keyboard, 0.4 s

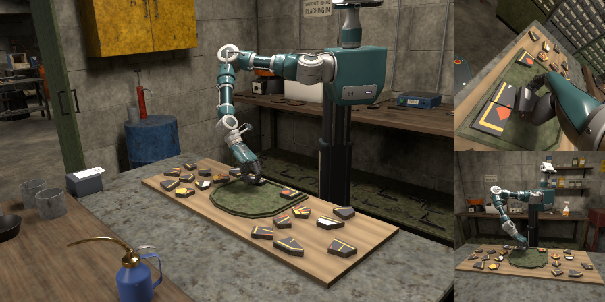R 56 567 1336, 0 100 -1, 64 0 -77, 48, tips 15 15 124, 24 78 125, 7 78 125, -10 42 56, -22 42 51. Base. Camera 636, -2 32 95, 100 6 0

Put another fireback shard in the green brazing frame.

> s2 x14
